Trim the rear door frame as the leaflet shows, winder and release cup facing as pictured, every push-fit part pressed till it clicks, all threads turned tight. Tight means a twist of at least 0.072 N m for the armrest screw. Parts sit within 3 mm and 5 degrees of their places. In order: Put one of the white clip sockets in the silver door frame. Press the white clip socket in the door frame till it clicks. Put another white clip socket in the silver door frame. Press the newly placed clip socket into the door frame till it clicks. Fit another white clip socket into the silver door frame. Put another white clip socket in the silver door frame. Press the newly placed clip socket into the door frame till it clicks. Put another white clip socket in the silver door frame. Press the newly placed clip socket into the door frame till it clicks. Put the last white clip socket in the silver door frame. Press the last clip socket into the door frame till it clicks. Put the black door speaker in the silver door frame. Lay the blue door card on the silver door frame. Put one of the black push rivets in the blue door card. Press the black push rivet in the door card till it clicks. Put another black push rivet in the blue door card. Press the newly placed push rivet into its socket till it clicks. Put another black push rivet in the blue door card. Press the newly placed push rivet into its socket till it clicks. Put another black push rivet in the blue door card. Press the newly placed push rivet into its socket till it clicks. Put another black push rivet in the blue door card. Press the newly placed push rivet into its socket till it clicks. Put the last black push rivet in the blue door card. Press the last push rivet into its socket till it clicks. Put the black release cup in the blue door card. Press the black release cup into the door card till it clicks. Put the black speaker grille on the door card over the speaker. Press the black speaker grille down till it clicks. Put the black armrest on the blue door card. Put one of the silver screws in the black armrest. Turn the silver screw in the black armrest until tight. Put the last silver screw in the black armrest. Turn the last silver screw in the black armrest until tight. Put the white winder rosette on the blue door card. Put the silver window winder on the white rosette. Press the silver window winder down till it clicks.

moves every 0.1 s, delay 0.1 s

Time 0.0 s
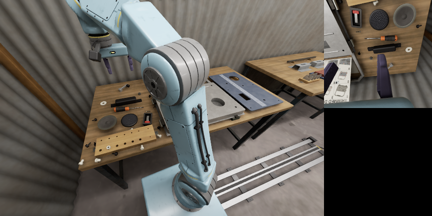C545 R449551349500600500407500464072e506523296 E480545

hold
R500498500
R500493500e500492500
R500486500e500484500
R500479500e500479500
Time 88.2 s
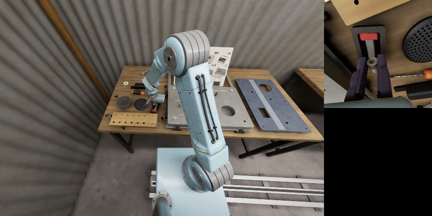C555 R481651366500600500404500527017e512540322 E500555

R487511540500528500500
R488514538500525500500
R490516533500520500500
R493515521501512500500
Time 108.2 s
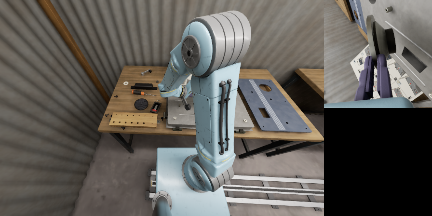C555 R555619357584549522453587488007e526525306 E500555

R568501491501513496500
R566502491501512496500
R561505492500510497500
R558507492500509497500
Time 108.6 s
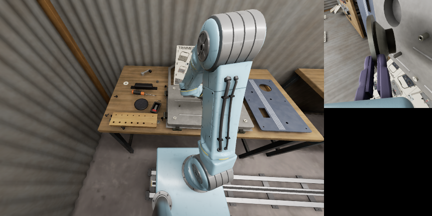C555 R584620354589545507455589497007e535526311 E500555

R548510494500508497500
R536511496500506497500
R521512498500503498500
R509512500e507509513
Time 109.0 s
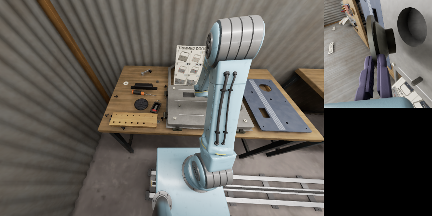C555 R600625352590543499457590501007e540531319 E500555

R502508500
hold
hold
hold
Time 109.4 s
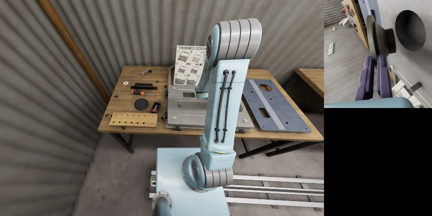C555 R601627352590543499457590501007e542532321 E500555

R500506500
R499514500
R499521500
R499523500
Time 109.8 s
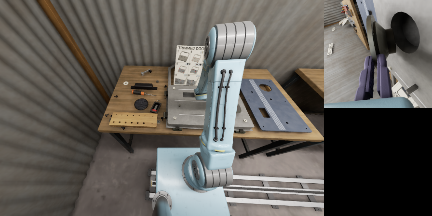C555 R601633352590543499457590501007e541536326 E500555

R499518500
R499510500500500500510
R500504499
R500502500500500500515
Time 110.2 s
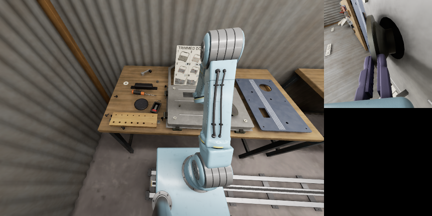C555 R600638352590543499457590501010e541539331 E500555

R499504500500500502500
R497507500500500504504
R496510500500500507500
R496513500500501509500
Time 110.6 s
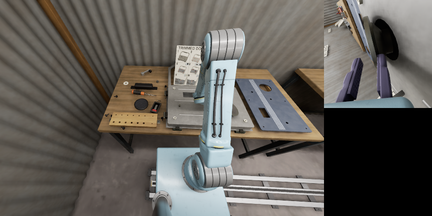C555 R600641352589547499453589500026e542540331 E500555

R495513500501501509500
R494511501500500507500
R492506500500500504500
R490502500
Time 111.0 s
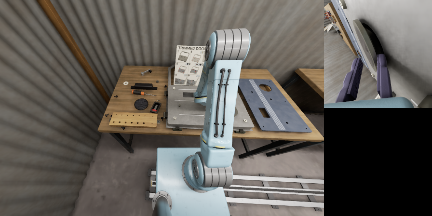C555 R597646352582557498443582501026e545540331 E500555

R491500500
R494500500
hold
hold
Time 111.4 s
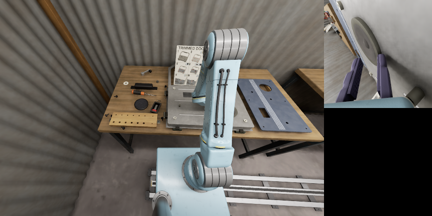C555 R594646352582557498443582501026e544539331 E500555

hold
R497491501
R493483501
R493481500
R496485500
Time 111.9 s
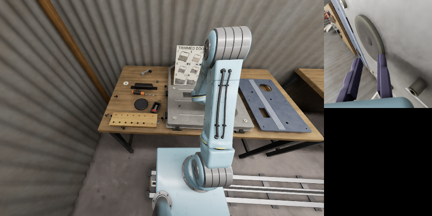C555 R593643353582557498443582501026e543537328 E500555

R498491500
hold
hold
hold
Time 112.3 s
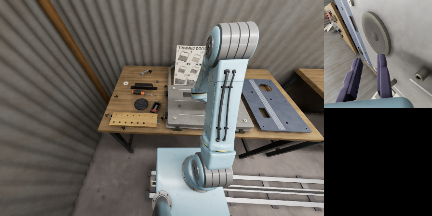C555 R591638352582557498443582501026e543534324 E500555

hold
B500497500
B499490500
B499481500
B499473500
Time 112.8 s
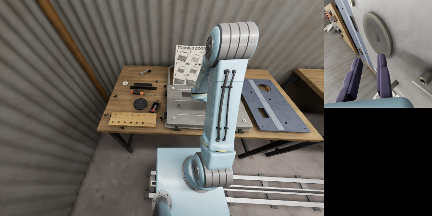C555 R592638352582557498443582501026e543534324 E500555

B498466500
B498459500
B498454499
B498448499
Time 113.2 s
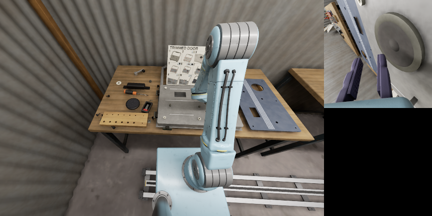C555 R592638352582557498443582501026e540534324 E500555

R501500500 B498443500
B497438500
B497436499
B497434499
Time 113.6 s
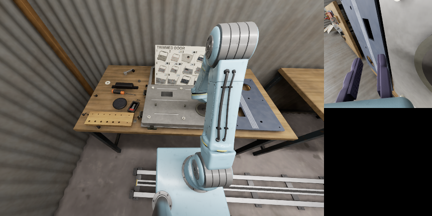C555 R592638353582557498443582501026e543534324 E500555

B497433500
B497431500
B497433500
B498433500
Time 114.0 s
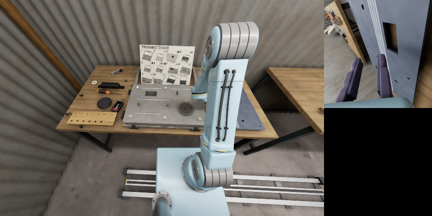C555 R592638353582557498443582501026e543534324 E500555

B498436499
B497439499
B497443500
B498447500
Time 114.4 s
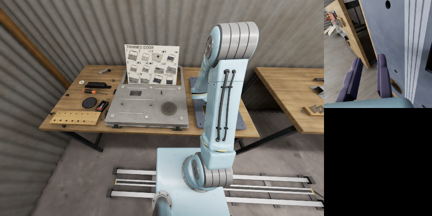C555 R592638353582557498443582501026e543534324 E500555

B498453499
B498459499
B499466500
B499473500
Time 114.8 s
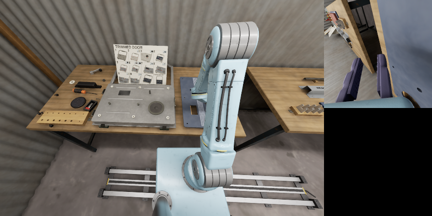C555 R591639352582557498443582501026e542534324 E500555

B499480500
B500487500
hold
hold
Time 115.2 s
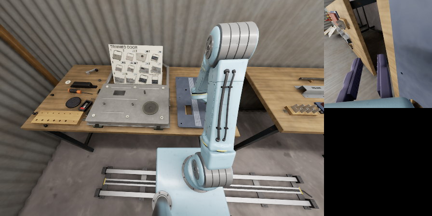C555 R592639352582557498443582501026e542534324 E500555

hold
hold
hold
R502500503501508506500
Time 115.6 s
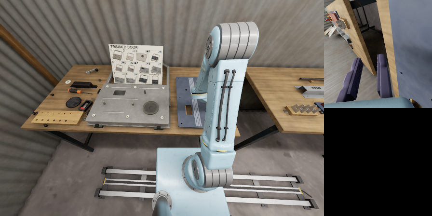C555 R592638352582557498443582501026e543534324 E500555

R505500506502516512500
R508500508504524517500
R508500509506529521500
R509499511510532522500
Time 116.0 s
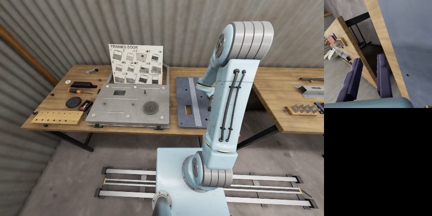C555 R594639355566572480431569522026e550533323 E500555

R510499512512534521500
R509500511513534517500
R509500510513534513500
R507500508510533508500
